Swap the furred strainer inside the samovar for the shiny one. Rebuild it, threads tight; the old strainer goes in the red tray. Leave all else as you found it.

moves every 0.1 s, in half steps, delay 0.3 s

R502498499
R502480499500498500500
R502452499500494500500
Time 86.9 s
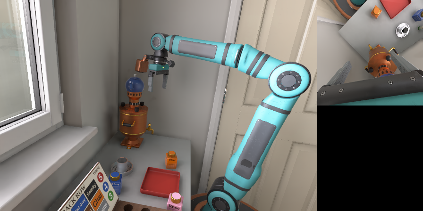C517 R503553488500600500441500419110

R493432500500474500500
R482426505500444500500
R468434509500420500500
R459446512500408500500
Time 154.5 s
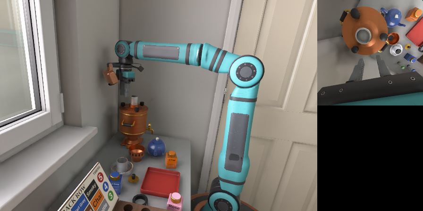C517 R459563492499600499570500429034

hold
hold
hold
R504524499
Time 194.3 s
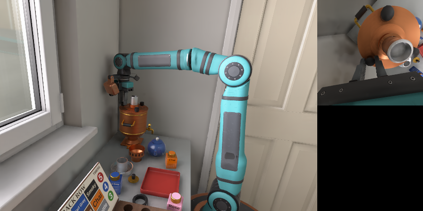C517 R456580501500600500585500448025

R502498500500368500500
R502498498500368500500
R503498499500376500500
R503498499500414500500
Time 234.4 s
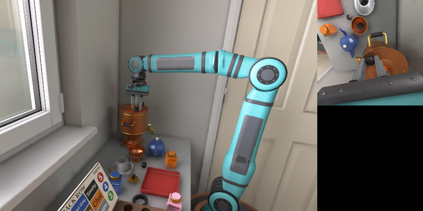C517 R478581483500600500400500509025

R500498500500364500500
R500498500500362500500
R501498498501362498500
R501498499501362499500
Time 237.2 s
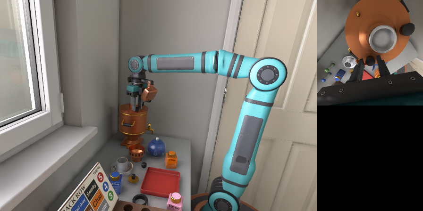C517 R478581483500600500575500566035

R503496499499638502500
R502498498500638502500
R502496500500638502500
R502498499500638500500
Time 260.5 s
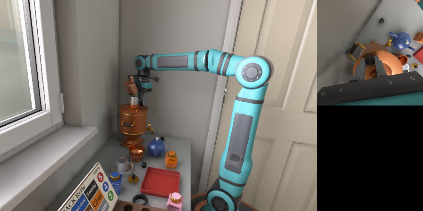C517 R482581510500600500586500448025

hold
hold
R502500499500498500510
hold
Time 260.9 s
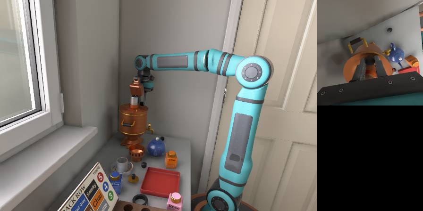C517 R482581510500600500595500467025

hold
hold
R502496499500508500500
R502496499500548500500
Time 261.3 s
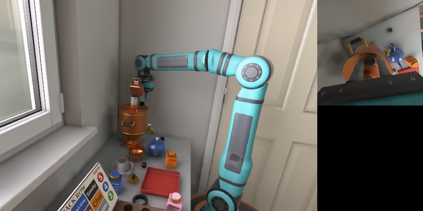C517 R482581510500600500595500468035

R501498497500592500500
R501498497500624500500
R502498499500634500500
R501496499501636501500
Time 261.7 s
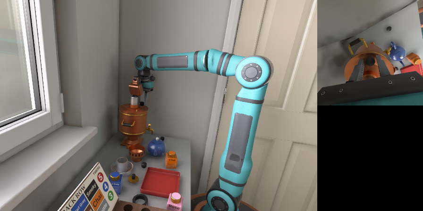C517 R482581511500600500584500446035

R501498498502638501500
R501498498500638500500
R502498500500638500500
R502498500500638500500
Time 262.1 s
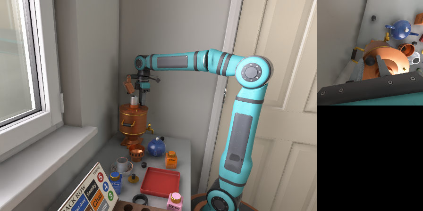C517 R482581510500600500519500402035

R502496500500630500500
R501496497500592500500
R502498499500548500500
hold
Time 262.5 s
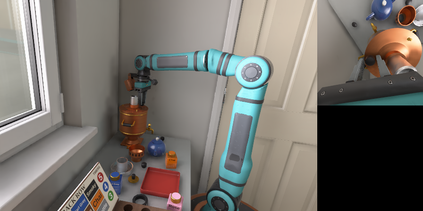C517 R482581511500600500440500420035

R501498499501502501465
R501498498
hold
hold
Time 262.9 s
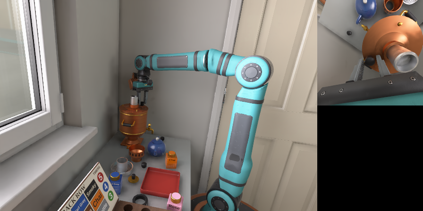C517 R482581511500600500425500434025

R501498499500500500500
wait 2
R501498499500454500500
R501498499500408500500
R501498499500374500500
R502498499500364500500
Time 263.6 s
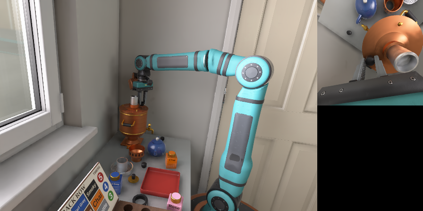C517 R482581511500600500426500433025

R502498499502362499500
R502498498502362500500
R502498498502362500500
R502498498500362500500
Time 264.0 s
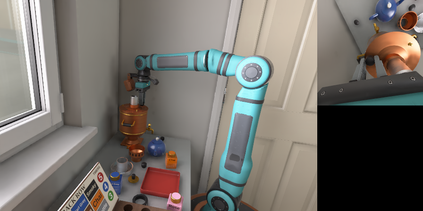C517 R482581510500600500489500401025

R503498499500362500500
R503498500500370500500
R501498499500408500500
R502498499500452500510
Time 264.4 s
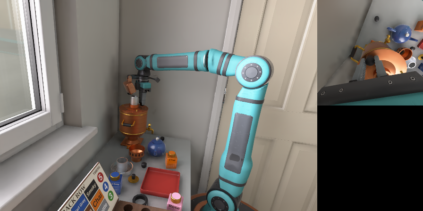C517 R482581510500600500574500433025

hold
hold
hold
R502498499502508499500
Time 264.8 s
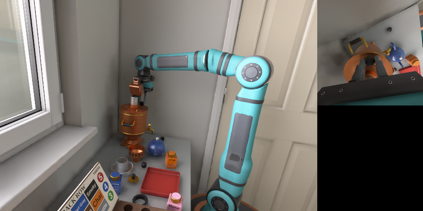C517 R482581510500600500595500468035

R502498499502546499500
R502498499500590500500
R502498499501624502500
R502496499501636502500
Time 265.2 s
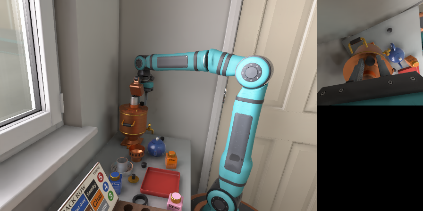C517 R482581510500600500592500461035

R503496497501638501500
R501496498500638500500
R501498498499638502500
R500498498500638502500
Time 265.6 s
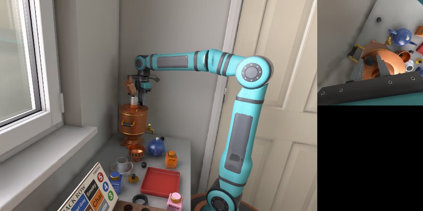C517 R482581510500600500538500408035

R502498498500638500500
R502496500500630500500
R502498499500592500500
hold
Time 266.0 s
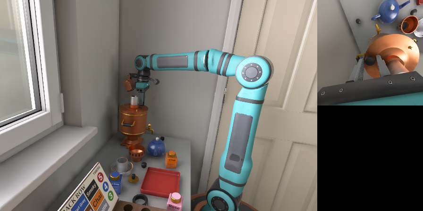C517 R482581510500600500457500410035

hold
R501498499500502500465
hold
hold
